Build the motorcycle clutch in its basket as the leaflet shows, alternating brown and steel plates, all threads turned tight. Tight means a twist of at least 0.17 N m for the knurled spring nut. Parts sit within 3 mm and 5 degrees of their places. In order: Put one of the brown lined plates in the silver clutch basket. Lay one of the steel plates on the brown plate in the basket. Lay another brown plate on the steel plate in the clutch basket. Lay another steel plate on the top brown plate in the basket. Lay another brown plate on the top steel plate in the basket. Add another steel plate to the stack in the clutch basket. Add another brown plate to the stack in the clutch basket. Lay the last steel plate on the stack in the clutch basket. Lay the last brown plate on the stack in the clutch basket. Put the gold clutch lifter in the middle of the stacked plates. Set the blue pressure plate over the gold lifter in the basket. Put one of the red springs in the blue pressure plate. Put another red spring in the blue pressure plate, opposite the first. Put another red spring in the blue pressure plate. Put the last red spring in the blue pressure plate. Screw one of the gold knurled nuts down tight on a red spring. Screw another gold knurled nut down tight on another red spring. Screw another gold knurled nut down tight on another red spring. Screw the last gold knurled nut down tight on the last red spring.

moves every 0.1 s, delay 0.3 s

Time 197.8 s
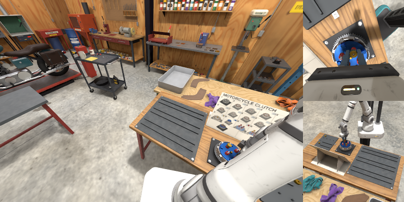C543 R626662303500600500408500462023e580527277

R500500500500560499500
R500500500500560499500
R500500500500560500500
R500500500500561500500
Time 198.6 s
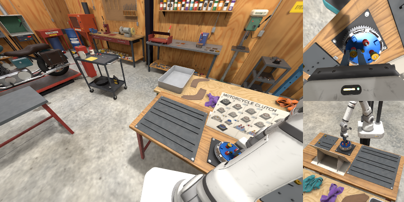C543 R626662303500600501489499599023e580527276

R501501500500560500500
R501501500500560500500
R501501500500561500500
R501501500500561500500
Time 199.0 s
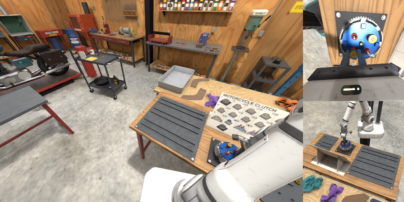C543 R626662303500600501569499573023e580527276

R501501500499560499500
R500501500499560499500
R500501500500560499500
R500501500500556499510
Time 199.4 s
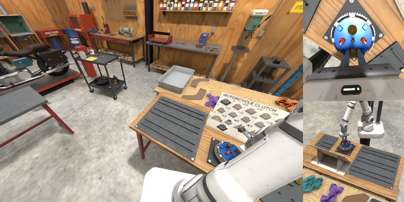C543 R626662303500600501600500504023e580527277

R500501500500536499509
R500501500500514500500
hold
R500500500500496500500
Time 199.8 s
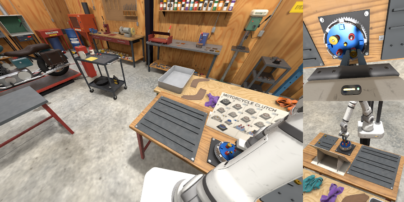C543 R626662303500600500570500428024e580527277

R500499500500475500500
R500499500500453500500
R500500500500442500500
R500500500500440500500
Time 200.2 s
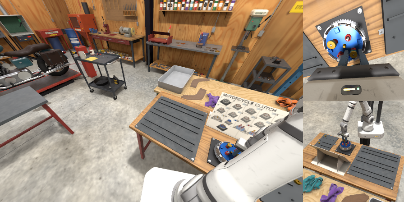C543 R626662303500600500572500431032e580527277

R500500500500440500500
R500500500500440500500
R500500500500440500500
R500500500500440501500
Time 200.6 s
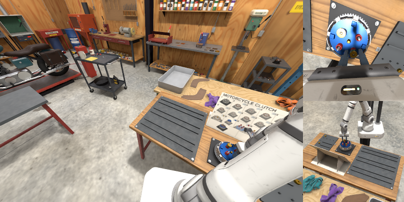C543 R626662303500600500600500506032e580527277

R500500499500440501500
R500500500500440500500
R500499500500440500500
R500499500500440500500
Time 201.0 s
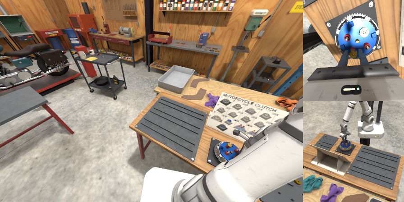C543 R626662303500600501551500586032e580527277

R500500500500440500500
R500500500500440500500
R500500500500440501500
R500500500500440501500
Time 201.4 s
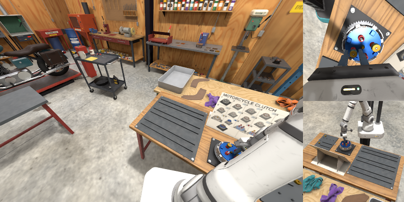C543 R626662303500600501477499597032e580527276

R500500500500440500500
R500500500500440500500
R500500500500440500500
R500500500500439500500
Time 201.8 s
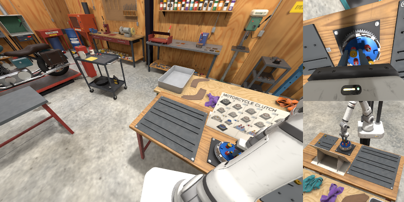C543 R626662303499600500411499545032e580527277

R500500499500439500500
R500500500500440500500
R500500500500440500500
R500500500500444500468
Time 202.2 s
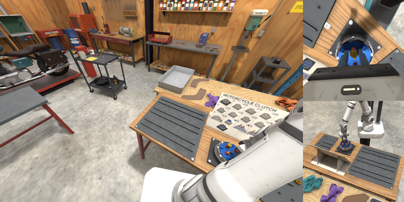C543 R626662303499600500408499460032e580527277

R500499500500464500500
R500499500500486500500
hold
R500500500
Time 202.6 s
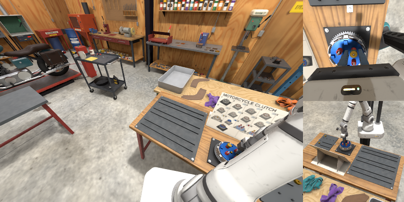C543 R626662303500600500466500406032e580527277

hold
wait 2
R500500500500524500500
R500500500500549500500
R500500500500560500500
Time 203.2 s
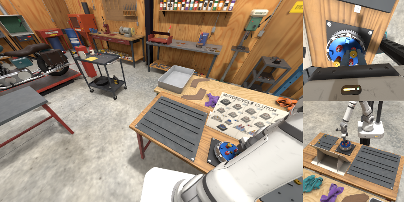C543 R626662303500600499471499404023e580527277

R500500500500560499500
R500500500500560499500
R500500500500560500500
R500500500500560500500
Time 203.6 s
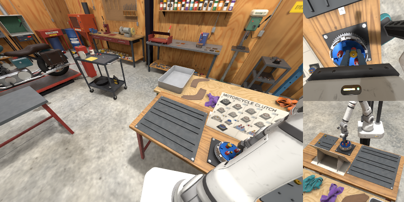C543 R626662303499600500418499443023e580527277

R500500500500560500500
R500500500500560500500
R500500500500560499500
R500500500500560499500
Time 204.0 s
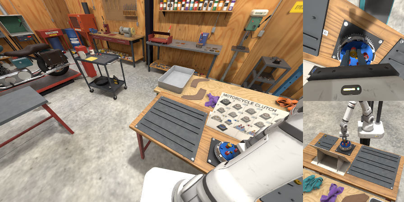C543 R626662303499600500403499526023e580527277

R500500500500560500500
R500500500500561500500
R500500500500561500500
R500500500500560500500
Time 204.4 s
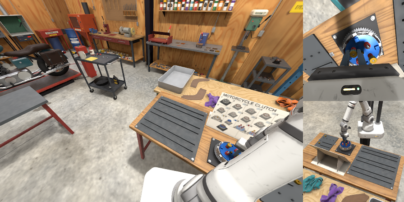C543 R626662303500600501467499595023e580527277

R500500500500560500500
R500500500500560500500
R500500500500560500500
R500500500500560500500
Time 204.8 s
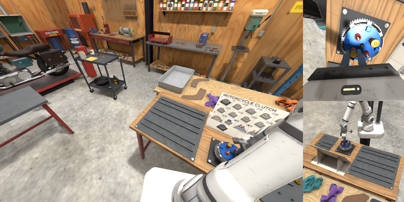C543 R626662303500600501542499591023e580527276

R500501500499560499500
R500501500499560499500
R500501500500561500500
R500501500500561499500
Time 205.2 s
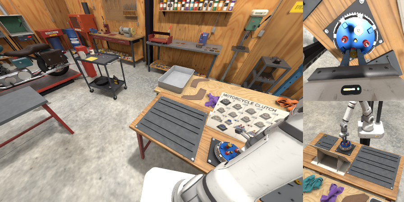C543 R626662303500600501596500526023e580527277

R500501500500556499510
R500501500500536499509
hold
R500500500500502500500
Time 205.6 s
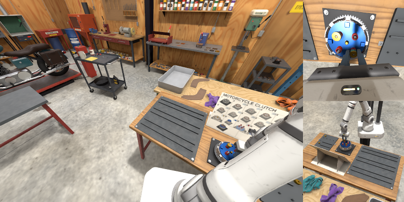C543 R626662303500600500582500443023e580527277

R500499500500496500500
R501499500500476500500
R500500500500453500500
R500500500500442500500
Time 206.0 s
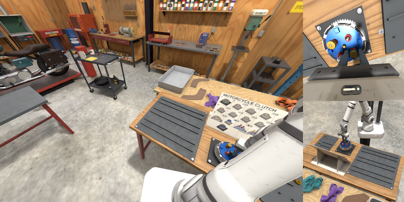C543 R626662303500600500568500427032e580527277

R500500500500440500500
R500500500500440501500
R500500500500440501500
R500500500500440500500
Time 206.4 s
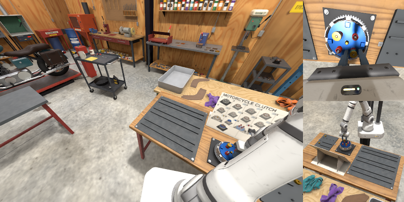C543 R626662303501600500600499495032e580527277

R500500500500440500500
R500500500500440500500
R500500500500440501500
R500500500500440501500
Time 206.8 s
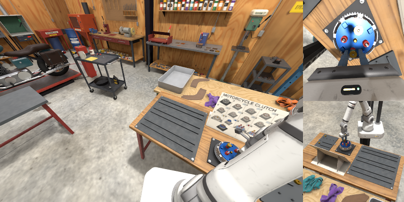C543 R626662303501600501576499565032e580527277

R500500500500440500500
R500500500500440500500
R499499500500440500500
R500499500500439500500
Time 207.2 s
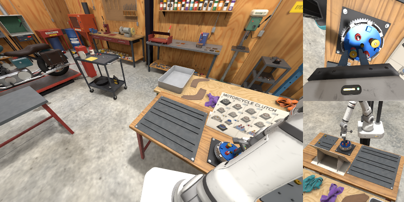C543 R626662303500600501499499600032e581527277

R500500500500439500500
R500500500500440500500
R500500500500440500500
R500500499500440500500
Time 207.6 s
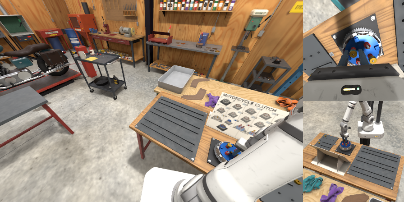C543 R626662303500600500422500563032e580527277

R500500499499440500500
R500500500499440500500
R500500501500440501500
R500500500500440501500
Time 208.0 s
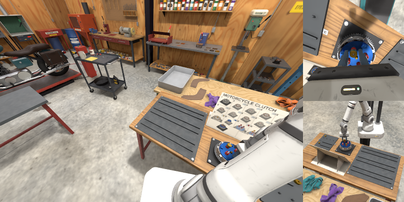C543 R626662303500600500402500481032e580527277

R501500499500444500468
R500499500500464500500
R500499500500486500500
hold
